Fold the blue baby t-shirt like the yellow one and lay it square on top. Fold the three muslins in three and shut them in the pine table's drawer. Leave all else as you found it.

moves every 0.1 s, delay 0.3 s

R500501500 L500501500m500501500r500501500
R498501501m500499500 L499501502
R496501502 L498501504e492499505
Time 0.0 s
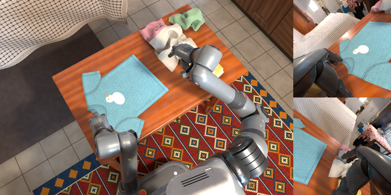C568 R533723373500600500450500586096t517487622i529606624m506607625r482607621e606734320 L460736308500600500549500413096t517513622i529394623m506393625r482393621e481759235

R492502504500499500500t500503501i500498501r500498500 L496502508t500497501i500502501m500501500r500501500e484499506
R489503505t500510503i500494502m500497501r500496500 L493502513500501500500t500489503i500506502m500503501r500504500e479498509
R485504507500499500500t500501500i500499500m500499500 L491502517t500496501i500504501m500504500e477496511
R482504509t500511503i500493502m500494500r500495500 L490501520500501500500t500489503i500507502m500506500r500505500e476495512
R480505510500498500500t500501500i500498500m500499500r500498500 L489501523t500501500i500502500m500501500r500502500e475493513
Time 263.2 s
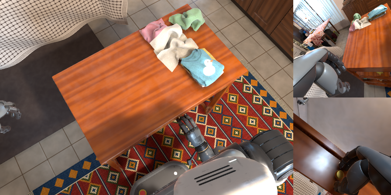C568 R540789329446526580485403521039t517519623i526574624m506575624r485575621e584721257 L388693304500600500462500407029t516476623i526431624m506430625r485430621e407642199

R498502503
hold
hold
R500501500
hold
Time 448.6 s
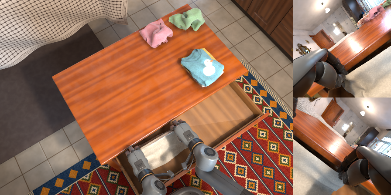C568 R530772315478590537452457577000t515546621i524554624m506556624r487550621e615720220 L488772289478590536548543423000t515454620i524444625m506444624r487449621e449681223

R500507500e498500498 L500506500e502505498
R500507500501500501500e499500499 L500507500
R500505500 L500505500501500500500
hold
hold
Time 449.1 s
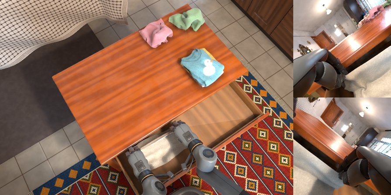C568 R530775316477589538453455576000t515546621i524554624m506556624r487550621e613720219 L487775289477589538547545424000t515454620i524444625m506444624r487449621e450685221

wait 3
R501502499
R501503498500500499500e509499506 L500502499499500500500
R501503497499500499500 L501503497498500500500
R503503497498500499500 L502503496498500499500
R503504497498500499500 L503503496498500499500
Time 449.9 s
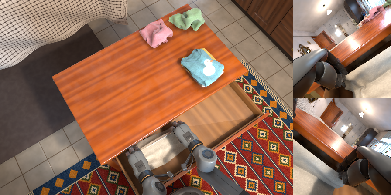C568 R530776315476589538453455576000t515546621i524554624m506556624r487550621e612720218 L487776289477589539547545424000t515454620i524444625m506444624r487449621e451686221

R502504497498500499500 L502503496498500499500
R502503496498500498500 L502503496498500499500
R503503496498500498500 L502503496498500498500
R503504496498500498500 L502504496497500498500
R502504496498500499500 L502504496497500499500
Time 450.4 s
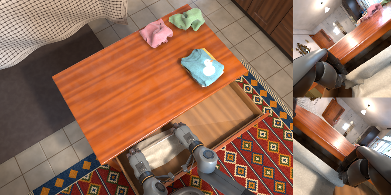C568 R531777313478591535452459577000t515546621i524554624m506556624r487550621e616719221 L489777287478591535548541423000t515454620i524444625m506444624r487449621e451686220

R502504496498501499500 L502503496498500499500
R503504496497501498500 L502503496498500499500
R503503496497500498500 L502503496498500499500
R503503496498499498500 L502503496497500498500
R503504496498500498500 L502503496497500498500
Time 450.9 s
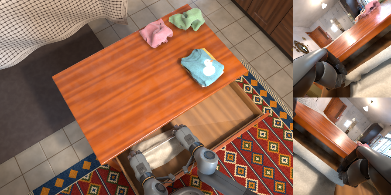C568 R533778311481593531451463579000t515546621i524554624m506556624r487550621e619719222 L490778285481593531549536421000t515454620i524444625m506444624r487449621e450686219

R502504496498500499500 L502503497498500499500
R502504496497500499500 L502503496498500499500
R503504496497500498500 L503503496497500498500
R503503497498500498500 L502504496497500498500e498496502
R502503497498500498500 L502504496498500499500
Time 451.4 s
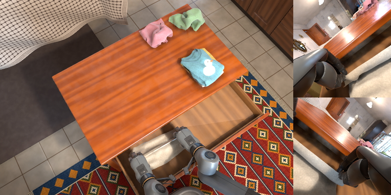C568 R534780309484595527450469581000t515546621i524554624m506556624r487550621e622718224 L491779282483595527550531419000t515454620i524444625m506444624r487449621e449686219

R502503496497500498500 L503503496498500499500
R503504496497500498500 L502503496497500498500
R503504496497500498500 L502503496497500498500
R502503496 L502504496497500498500
R502503496498500499500 L502504496497500498500
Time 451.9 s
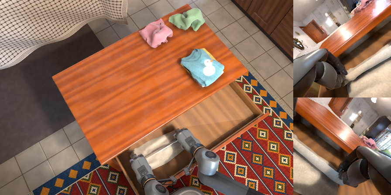C568 R535781306487597522449475582000t515546621i524554624m506556624r487550621e624718226 L493781280486597522551526418000t515454620i524444625m506444624r487449621e449686219

R503504496497500498500 L502503496497500498500
R503503496497500498500 L502503496497500498500
R502503496497500498500 L502504496497500499500
R502504496497500498500 L502504496497500499500
R502504497497500498500 L502503496497500498500
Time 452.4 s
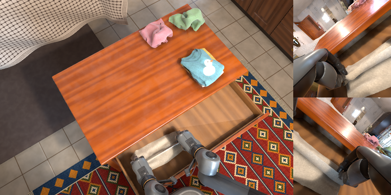C568 R537782304490598517448480583000t515546621i524554624m506556624r487550621e626717227 L494782278490598516552519417000t515454620i524444625m506444624r487449621e448685218

R502503497497500498500 L502503496497500498500
R502503496497500498500 L502504496497500498500
R503504496496500498500 L502504496497500498500
R502503496496500498500 L502503496497500498500e498495502
R502503497497500497500 L502503496496500498500
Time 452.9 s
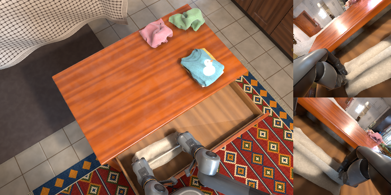C568 R538784302493599511448487584000t515546621i524554624m506556624r487550621e627717229 L495783275493599511552513416000t515454620i524444625m506444624r487449621e448685218

R503504497497500497500 L502504496496500498500
R503504496496501497500 L502504497496500497500
R502503496496500498500e503498507 L502504496496500497500
R502504496496500498500e503498508 L502504497496500498500
R502504497496500497500 L502504497496500498500
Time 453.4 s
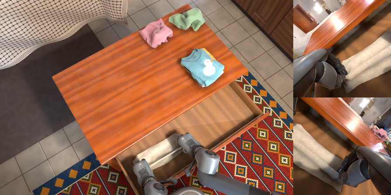C568 R540785299498600504447495585000t515546621i524554624m506556624r487550621e627717231 L497785273497600504552505415000t515454620i524444625m506444624r487449621e447684218

R502504497496500497500 L502504497497500498500
R502504497497500498500 L501504497497500498500
R502505497497500498500 L501505497497500498500
R502506498497500498500 L501505498497500498500
R501505499498500498500 L501505498497500498500
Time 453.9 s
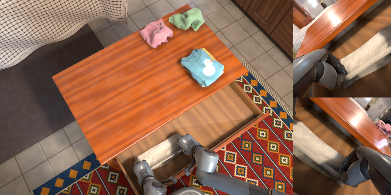C568 R541787297502600497448504585000t515546621i524554624m506556624r487550621e628716234 L498787271501600497553497415000t515454620i524444625m506444624r487449621e447683218

R501504499499500499500 L501504499
L500503499
L500502499
hold
R500502500
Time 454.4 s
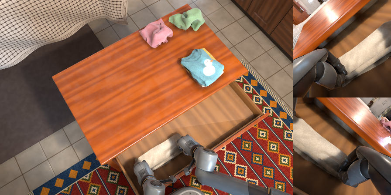C568 R542789296505600493448508585000t515547621i524555624m506556625r487550621e627717235 L499789270504600493552491415000t515453620i524444625m506444624r487449621e447684218

hold
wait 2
R500502500499500500500t505518491i499486494m500491496r500501500 L500502500t505482492i499516493m500507497r500499500
Rt503504498i500494497m500496498r500504500 Lt503496499i499507497m500503499r500496500
R501502500t502491502i500502500m500501499r499508500 L501502499t502509503i500500499m500499501r499493500
R501502500t501490503i500502500m500501500r499506500 L501502499t501511503i500499500r500495500
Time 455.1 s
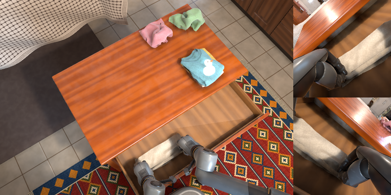C568 R542789296505600493448508585000t515547621i524555624m506556625r487550621e627717235 L499789269504600493552492415000t515453620i524444625m506444624r487449621e447684218

R500502500t502486503i500505500m500504500r499506500 Lt501513502i500496500m500496500r500494500
Rt501492502i500504501m500503501r500503500 Lt500506501i500497501m500498500r500498500
Rt500494500i500505500m500504500r500505500 L500501500499499500500t500505500i500495500m500495500r500496500
R500501500499500500500t500499500i500502500m500502500r500502500 Lt500501500i500498500m500498500r500498500
Rt500497500i500504500m500504500r500504500 L500501500500500499500t500504500i500496500m500495500r500495500
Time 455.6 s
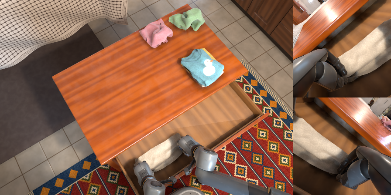C568 R542789296505600492448509585005t517536623i524557624m506558624r486558621e627717235 L499789269504600493552492415005t517464623i524442624m506442625r486442621e447684218

Rt500499500i500502500m500502500r500502500 Lt500501500i500498500m500498500r500498500
R500501500499500499500t500496500i500504500m500504500r500504500 L500501500499500500500t500504500i500496500m500496500r500496500
R500500500t500499500i500501500m500501500r500501500 L500500500t500502500i500499500m500499500r500499500
R500499500t500496500i500504500m500504500r500504500 L500499501t500504500i500496500m500496500r500496500
R500498500t500499500i500501500m500502500r500502500 L500499500t500502500i500499500m500499500r500499500
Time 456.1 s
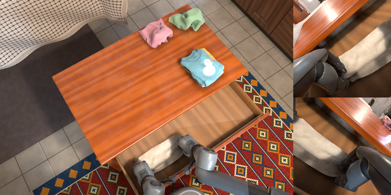C568 R542789296505600491448510585017t517530624i525563625m506563625r486563621e627717236 L499789269505600492553491416016t517469623i525437625m506437625r486436621e447684217

R499495500t500496500i500503500m500504500r500504500 L500495500t500504500i500496500m500497500r500496500
R499492501t500499500i500501500m500501500r500501500 L499491501t500502500i500499500m500499500r500499500e495490502
R500488502501500501500t500497500i500503500m500503500r500503500 L498488502t500503500i500497500m500497500r500497500e494488503
R500486502t500499500i500502500m500501500r500501500 L498486501501500500500t500501500i500499500m500498500r500499500e493488501
R499485502501500500500t500497500i500503500m500502500r500502500 L499484502t500502500i500497500m500497500r500497500
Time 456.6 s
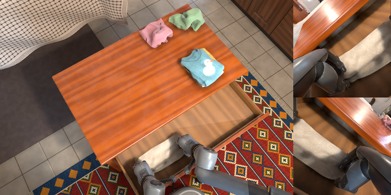C568 R542788296506599491448511585024t517527624i525567624m506567625r486567621e627716236 L499788269505599491553490416023t517473623i525433625m506433625r486433621e447683218

R498484503501500500500t500498500i500501500 L498484503501500501500i500499500m500499500r500499500
R498483505502500501500t500498500i500502500m500502500r500502500 L497484503501500501500t500502500i500498500m500498500r500498500
R498482505502500501500 L497482504502500501500
R497481506502500501500t500498500m500502500r500502500 L496480506502500501500t500502500i500498500r500498500
R497479507502500501500i500501500 L496480507502500502500m500499500e494484502
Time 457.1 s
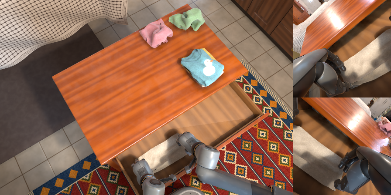C568 R541779297505600492448509585030t517524624i526570625m506570625r485570621e629716236 L498779270504600493553491416030t516476623i526430625m506430625r485430621e444678218

R496478508502500502500i500501500 L495479507502500502500t500502500m500499500e494482502
R496478509502500502500t500499500 L495479507502500501500e493482500
R496481508502500501500 L495480507502500501500
R496484507502500501500t500499500i500501500m500501500r500501500 L495483506502500501500i500499500m500499500r500499500
R497487505 L497488505501500501500
